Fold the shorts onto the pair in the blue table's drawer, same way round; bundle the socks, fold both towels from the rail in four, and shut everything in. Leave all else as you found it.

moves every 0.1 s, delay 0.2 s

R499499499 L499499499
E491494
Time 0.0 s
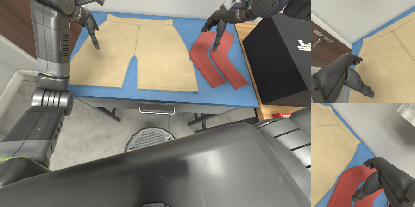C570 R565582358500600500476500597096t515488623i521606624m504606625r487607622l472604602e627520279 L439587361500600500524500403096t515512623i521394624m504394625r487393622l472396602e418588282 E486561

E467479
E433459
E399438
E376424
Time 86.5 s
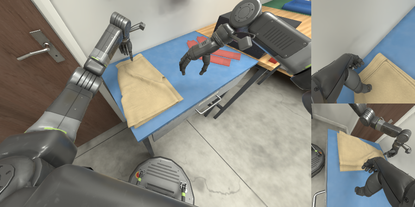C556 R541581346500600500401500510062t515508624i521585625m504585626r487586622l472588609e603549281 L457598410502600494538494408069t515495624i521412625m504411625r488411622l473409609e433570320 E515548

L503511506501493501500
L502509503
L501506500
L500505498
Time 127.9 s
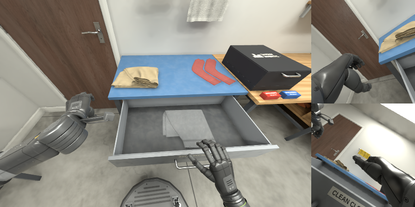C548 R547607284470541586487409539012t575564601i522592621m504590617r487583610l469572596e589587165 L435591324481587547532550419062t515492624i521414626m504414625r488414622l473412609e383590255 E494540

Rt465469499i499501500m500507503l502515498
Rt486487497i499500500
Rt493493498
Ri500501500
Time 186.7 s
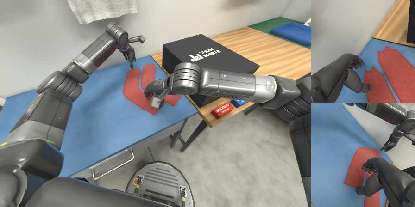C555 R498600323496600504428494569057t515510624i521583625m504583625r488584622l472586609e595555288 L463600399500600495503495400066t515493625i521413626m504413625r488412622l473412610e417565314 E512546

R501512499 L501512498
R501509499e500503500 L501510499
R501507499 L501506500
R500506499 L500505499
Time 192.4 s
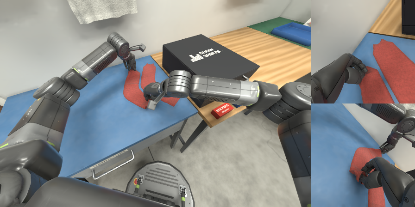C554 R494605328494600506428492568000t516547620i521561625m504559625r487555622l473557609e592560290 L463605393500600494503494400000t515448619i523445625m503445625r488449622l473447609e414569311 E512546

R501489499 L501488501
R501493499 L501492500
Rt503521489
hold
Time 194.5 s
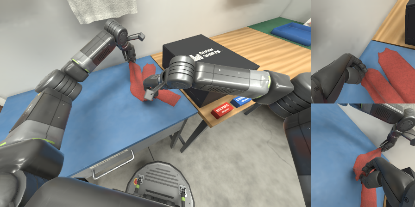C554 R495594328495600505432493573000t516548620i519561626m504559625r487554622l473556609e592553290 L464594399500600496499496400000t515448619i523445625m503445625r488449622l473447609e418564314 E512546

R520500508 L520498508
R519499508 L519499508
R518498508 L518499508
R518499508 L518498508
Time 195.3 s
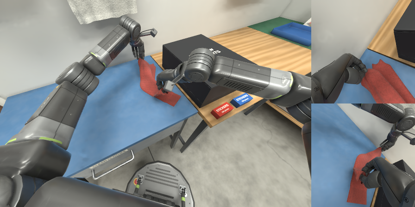C554 R510594335495600505432493573000t516548621i519561626m504559625r487554622l473556609e602554284 L479594407500600497499497400000t515448619i523445625m503445625r488449622l473447609e435561319 E512546

R514512506 L513511506
R510511504 L510511504
R506511502 L506511501
R503510501e502503499 L503510500
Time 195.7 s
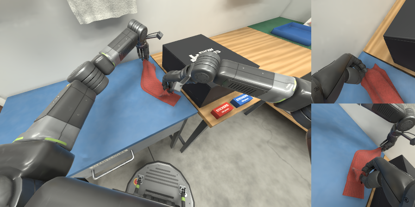C554 R517599339495600505432493573000t516548620i519561626m504559625r487554622l473556609e605557282 L485599410500600497499497400000t515448619i523445625m503445625r488449622l473447609e443561320 E512546

R503510500 L503509500e506500501
R502505500 L502506500
hold
hold
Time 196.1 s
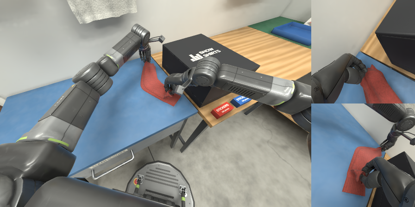C555 R519603339495600505432493573000t516548621i519561626m504559625r487554622l473556609e606558281 L487604411500600497499497400000t515448619i523445625m503445625r488449622l473447609e446562320 E512546

hold
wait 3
R499499499 L499498498
hold
hold
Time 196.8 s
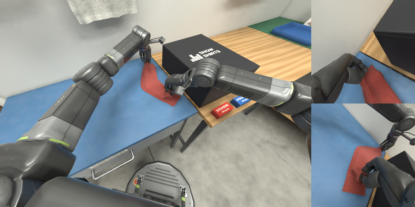C554 R519604340495600505432493573000t516548621i519561626m504559625r487554622l473556609e606558281 L487604411500600497499497400000t515448619i523445625m503445625r488449622l473447609e446562320 E512546

hold
R498501498 L498501498
R496502497 L496502496
R495503497 L495503496
R495503497 L495503496
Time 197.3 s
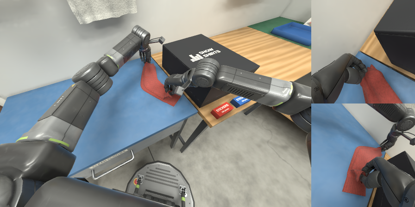C554 R518604340495600505432493573000t516548621i519561626m504559625r487554622l473556609e606559281 L487604411500600497499497400000t515448619i523445625m503445625r488449622l473447609e446562320 E512546

hold
hold
hold
hold
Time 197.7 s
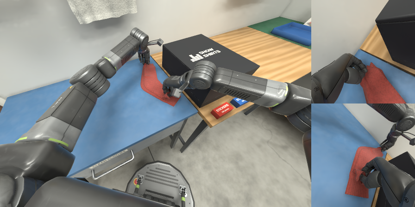C554 R517606339495600505432493573000t516548621i519561626m504559625r487554622l473556609e605560282 L485606410500600497500497400000t515448619i523445625m503445625r488449622l473447609e443564320 E512546

hold
Rt503517491i501483494m500493497r500502500l499502500 Lt503487493i498513494m501505497r500498500l499498500
Rt501499499i501495497m500502499r500509500l499508501 Lt501505501i498501498m501495499r499489501l499492501
Rt499479503i501509499m500512500r500517500l499516501 Lt500526505i499487500m501488500r500483501l499480501
Rt499471504i500514500m501513500r500518500l500514500 Lt500532506i499484501m500482501r500481500
Rt499473503i500515501m500513501l501509499 Lt500528504i499483501m500485501r501489499l499486499
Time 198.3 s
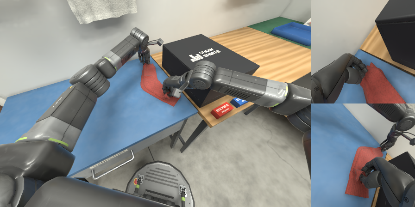C554 R517606339495600505432493573000t516547620i521561625m503560625r487557622l472559610e605560282 L485606410500600497499497400000t516448619i523444625m504445624r487445622l472445609e443564320 E512546

Rt500487501i500507500r500506500l501508499 Lt500514501m500491501r500492499l501492499
Ri500502500m500503500
Lt500501500i500499500
hold
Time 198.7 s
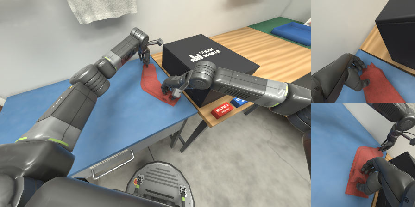C554 R517606339495600505432493573042t515518624i521575625m504575625r487575622l472574610e605560282 L485606410500600497499497400040t515480624i521426625m504426625r488427622l471425610e443564320 E512546

hold
R500497498t500495500i500505500m500505500r500505500l500505500 L499496500t500505500i500495500m500494500r500495500l500495500
R501492496 L499491501
R502487495 L498487502m500496500l500496500
R503486494t500499500 L498486502
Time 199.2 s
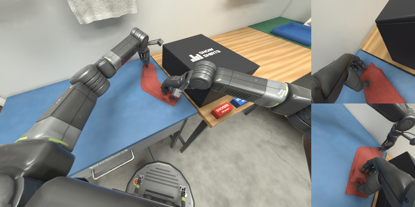C554 R517606339495600505432493573043t515518624i521575625m504575625r487576622l473578609e605559282 L485606410500600497499497400042t515482624i521425625m504425625r487424622l473422609e443563320 E512546

R503482492501498500500t500497500i500503500m500503500r500503500l500503500 L499486501499500500500t500504500i500496500m500496500r500496500l500496500
R503473486501494501500r500503500 L501485499t500510500i500490500m500491500r500490500l501494500
R503467482500491501500 L502486496499500500500t500513500i500488500m500488500r500487500l500489498
R503465481500489501500 L502485495i500491500
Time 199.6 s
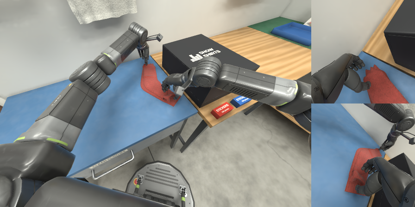C554 R518600336495600506431493572053t515513624i521581625m504581625r487581622l472583609e607557280 L484600412500600496499496400053t515487624i521419625m504419626r487419622l473416609e445560320 E512546

R508468480501489501500 L501488496
R516473479502490502500 L500494497
R522478478501491502500e522494478
R525479478501492502500e522495476
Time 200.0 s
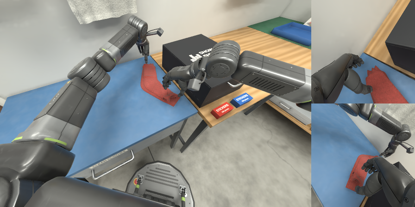C554 R519588330493600506423491563057t515511624i521583625m504583625r487583622l472585609e612551277 L485595411500600495499495400077t515499624i521407625m504408626r487406622l473407608e445558321 E512546

R524478478501491503500e521497475
R523480478501491503500
R523479479501491502500
R524479479501492502500 L500499499
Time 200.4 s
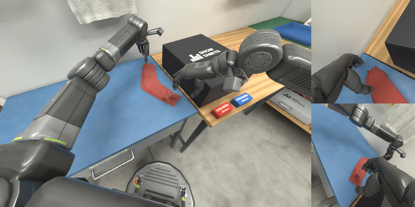C554 R529577320488599507415486550057t515511624i521583625m504583625r487583622l472585609e621549266 L485595410500600495499495400078t515500624i521407625m504407626r487406622l473407608e445558321 E512546

R518483483501493502500
R509492491
hold
hold
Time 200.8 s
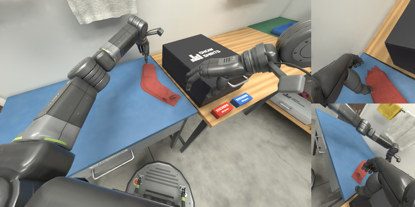C554 R538569312485598508410483541057t515511624i521583625m504583625r487583622l472585609e628550256 L485595410500600495499495400078t515500624i521407625m504407626r487406622l473407608e445558321 E512546

hold
hold
L503510498500498500500t500501500i500499500m500498500r500499500l499497499
L506522498499496500500
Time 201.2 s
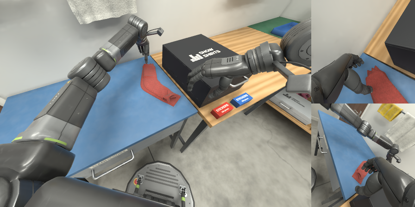C554 R539569311484598507410482539057t515511624i521583625m504583625r487583622l472585609e628550256 L485595411500600495499495400078t515500624i521407625m504407626r487406622l473407608e445558321 E512546

L506523499m500499500
L502513499
L499509498
L498509498
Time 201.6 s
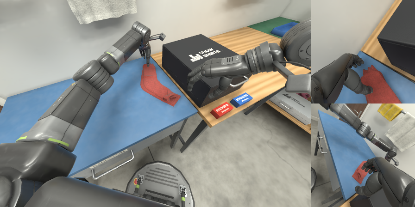C554 R539569311484598507410482539057t515511624i521583625m504583625r487583622l472585609e628550256 L487602410500600494503494400081t515501624i521406625m504406626r487405622l472404607e448560320 E512546

L499508499
L499506499
L500505499
L500505499
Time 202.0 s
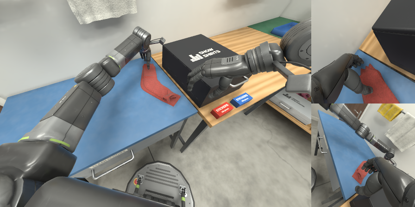C554 R539569311484598507410482539057t515511624i521583625m504583625r487583622l472585609e628550256 L487606410500600494503494400081t515501624i521406625m504406626r487405622l472404607e448563320 E512546

hold
L499503498500500500500
hold
hold
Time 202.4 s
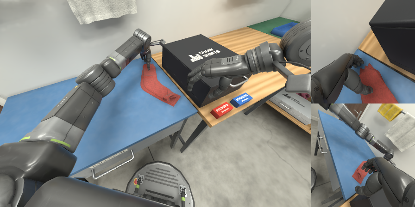C554 R539569311484598507410482539057t515511624i521583625m504583625r487583622l472585609e628550256 L487608411500600495503495400080t515501624i521406625m504406625r487405622l472404607e448564320 E512546

L499502497t500497500i500502500m500502500r500502500l500502501
L499502496t500493500i500503500r500507500l501506502
L499502496t501483501i500508501m500505501
L499502495498500500500t501478500i500511501m501509501r500506500l500505502
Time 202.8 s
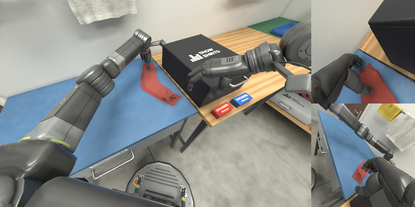C554 R539569312484598507410482539057t515511624i521583625m504583625r487583622l472585609e628550256 L487608411500600496503496400080t515501624i521406625m504406625r487406622l472404607e447564320 E512546

L499502495t501472497i500516500m501512500r500504500l500504501
L499503495t501477496i500516499m500512499r500506500l500506500
L498503495498500500500t501486497i500515498m500512499r500510500l500510500
L498503495t500496498m500510499r500511500l499508500
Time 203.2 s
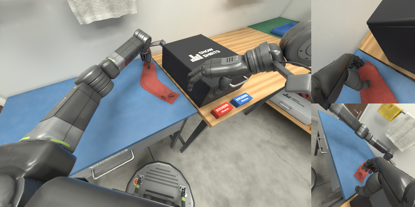C554 R539569312484598507410482539057t515511624i521583625m504583625r487583622l472585609e628550256 L487608410500600495503495400048t516478624i521416626m504414625r487414622l473411609e446564320 E512546

L499502495t499505501i500503500m500504500r500505500
L499501495t499512503i500498501r500502500l500502500
L499501495498500500500t499519503i500491501m500494501r500495500l500496500
L499502495t499513502i500496501m500499501r500499500l500500499
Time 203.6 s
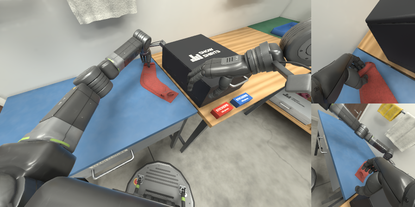C554 R539569311484598507410482539057t515511624i521583625m504583625r487583622l472585609e628550256 L487608408500600494503494400023t517465621i521429624m504426624r487424622l472421609e445565320 E512546

L499502496t499511501i500495501m500498501r500498500l500499500
L499503496498500500500t500504500i500498500m500502500r500502500l500502500
L499503495
L499503495t500497500i500502500m500503500r500503500l500503500
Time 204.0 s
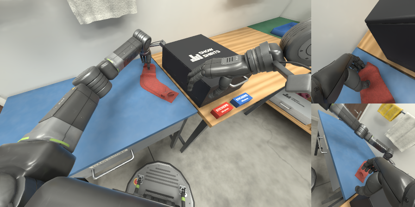C554 R539569312484598507410482539057t515511624i521583625m504583625r487583622l472585609e628550256 L487608407500600494503494400045t515483625i521424626m504423625r487422622l472421609e444565320 E512546

L499503495498500500500t500493500m500501500r500506500l500505500
L499503495t501481497i500511499m500504499
L499503495497500500500t503471492i500518497m500507498r500504500l500504500
L498503495t503469489i500520495m500510497r500504500l500504500
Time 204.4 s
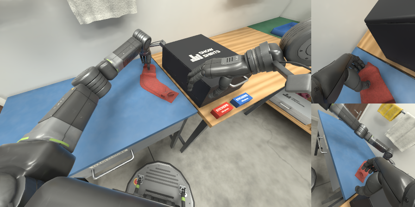C554 R539569312484598507410482539057t515511624i521583625m504583625r487583622l472585609e628550256 L488608406500600493503493400044t515482624i521422626m504425625r487426622l472424609e443566320 E512546

L499502495t502479492i500515496m500510498r500505500l500506500
L499500496498500500500t501491497r500506500l500507500
L499500496t501493498i499509498m500505500r500506500l500506500
L499500495m500505500r500505500l500505500
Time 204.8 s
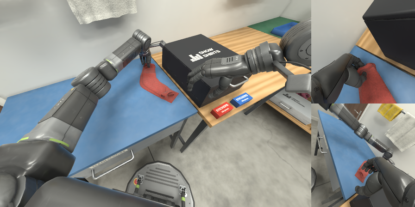C554 R539569311484598507410482539057t515511624i521583625m504583625r487583622l472585609e628550256 L487609404501600490503490401004t517455618i521438623m504435623r487432622l473430609e443566320 E512546

L499501495r500504500
L499501496t501489496i500512497m500505499r500503500l500503500
L499501496t501488496m500505499
L499502495t501485494i500514496m500506498r500502500l500502500
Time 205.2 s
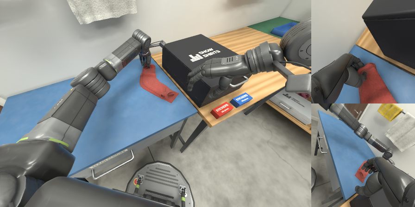C554 R539569311484598507410482539057t515511624i521583625m504583625r487583622l472585609e628550256 L487608403501599489503489401003t517456619i520438623m504438624r487438622l473437609e442566320 E512546

Lt502483492i499516495m501508498r500502500l500502500
L499503496r500503500l500503500
Lt501484493
L499503497t502481491i500518494m500508497r500502500l500502500
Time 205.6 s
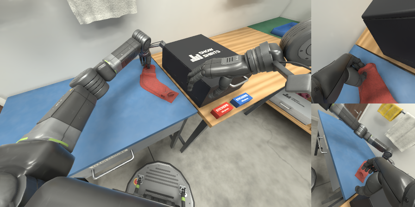C554 R539569311484598507410482539057t515511624i521583625m504583625r487583622l472585609e628550256 L488608402501599489502489401002t517456620i521438625m504439624r487441622l473439609e441567319 E512546

hold
Lt502480490i499519493m500509496r500502500l500501500
Lt501479490l500502500
hold
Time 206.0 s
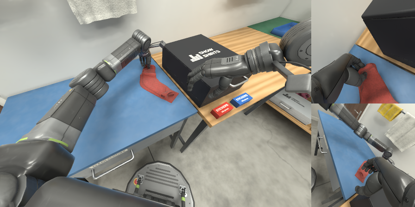C554 R539569312484598507410482539057t515511624i521583625m504583625r487583622l472585609e628550256 L487608402501599490503490401002t518456620i522439625m504440625r487444622l473442609e440567319 E512546

Li499519493
Lm501509496r500501500
Lt502479489
Lt502478489
Li500520492m500510496
hold
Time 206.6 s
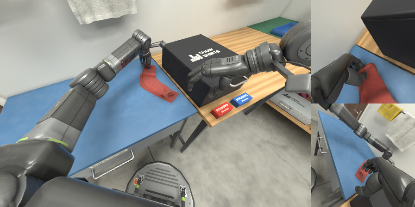C554 R539569312484598507410482539057t515511624i521583625m504583625r487583622l472585609e628550256 L488608402501599490502490401002t517456621i520439625m505440625r487446622l473444609e440567320 E512546

Ll500501500
hold
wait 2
Lr500501500
hold
